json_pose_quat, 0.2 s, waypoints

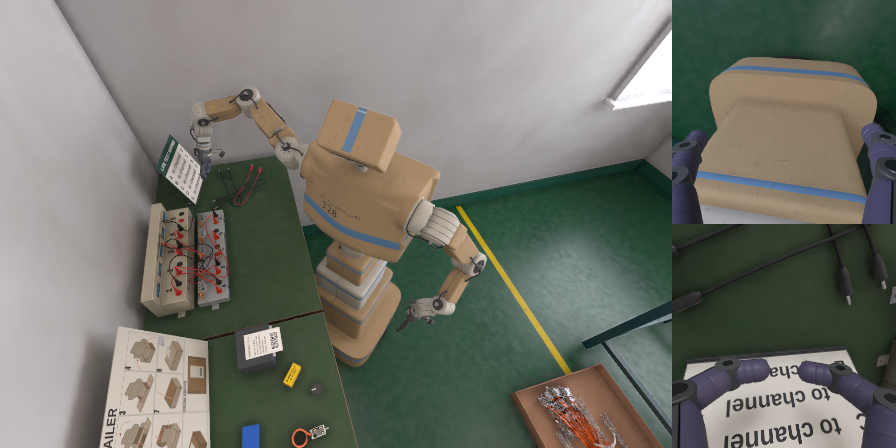R 132 -732 878, 26 -3 -97, 78 59 19, 21, tips 0 -19 130, 0 18 130. L 26 314 502, -13 -23 -96, 99 7 -15, 126, tips 0 75 146, 0 -74 147. Base. Camera 664 326 1890, -51 -33 -80, -57 82 2
{"right": {"position": [0.132, -0.732, 0.878], "rotation": [0.123, 0.450, 0.884, 0.043], "gripper": 0.021, "thumb": [0.000, -0.019, 0.130], "index": [0.000, 0.018, 0.130]}, "left": {"position": [0.026, 0.314, 0.502], "rotation": [0.031, 0.670, 0.730, -0.131], "gripper": 0.126, "thumb": [0.000, 0.075, 0.146], "index": [0.000, -0.074, 0.147]}, "base": [0.000, 0.000, 0.000]}

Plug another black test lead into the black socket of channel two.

{"right": {"position": [0.116, -0.738, 0.876], "rotation": [0.100, 0.517, 0.849, 0.039]}}
